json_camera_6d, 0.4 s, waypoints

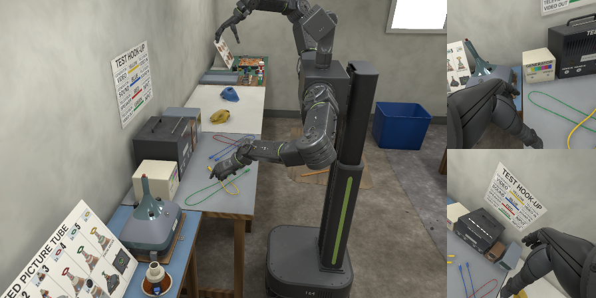R 20 -503 1578, 1 88 48, -99 -6 13, 81, tips 13 -10 103, 18 89 104, 3 90 105, -11 90 102, -24 88 86. L -4 106 1361, -5 57 82, 98 -14 16, 60, tips 13 11 103, 13 -88 104, 5 -36 62, -8 -34 56, -18 -33 50. Base. Camera 911, -1 -88 -48
{"right": {"position": [0.020, -0.503, 1.578], "rotation": [-0.141, 0.479, -0.867, -0.990, -0.055, 0.130], "gripper": 0.081, "thumb": [0.013, -0.010, 0.103], "index": [0.018, 0.089, 0.104], "middle": [0.003, 0.090, 0.105], "ring": [-0.011, 0.090, 0.102], "little": [-0.024, 0.088, 0.086]}, "left": {"position": [-0.004, 0.106, 1.361], "rotation": [-0.207, -0.810, 0.549, 0.977, -0.142, 0.158], "gripper": 0.060, "thumb": [0.013, 0.011, 0.103], "index": [0.013, -0.088, 0.104], "middle": [0.005, -0.036, 0.062], "ring": [-0.008, -0.034, 0.056], "little": [-0.018, -0.033, 0.050]}, "base": [0.000, 0.000, 0.000]}

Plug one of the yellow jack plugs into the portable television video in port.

{"right": {"position": [0.020, -0.504, 1.578], "rotation": [-0.141, 0.478, -0.867, -0.990, -0.056, 0.130], "gripper": 0.081, "thumb": [0.013, -0.010, 0.103], "index": [0.018, 0.089, 0.104], "middle": [0.003, 0.090, 0.105], "ring": [-0.011, 0.090, 0.102], "little": [-0.024, 0.088, 0.086]}, "left": {"position": [0.002, 0.093, 1.381], "rotation": [-0.113, -0.832, 0.543, 0.993, -0.070, 0.100], "gripper": 0.061, "thumb": [0.013, 0.010, 0.103], "index": [0.014, -0.089, 0.104], "middle": [0.005, -0.036, 0.062], "ring": [-0.009, -0.033, 0.056], "little": [-0.018, -0.033, 0.050]}, "base": [0.000, 0.000, 0.000]}
